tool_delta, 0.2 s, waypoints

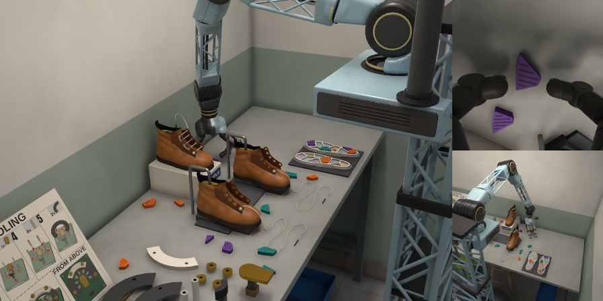R -75 923 1764, 5 100 1, 98 -5 21, 42, tips 0 -34 158, 30 125 157, 0 31 160, -30 124 157. Camera 945, -1 45 89, 100 3 0

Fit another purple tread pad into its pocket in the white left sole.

R500501503500500500493t500505500i500500500m500496500r500499500
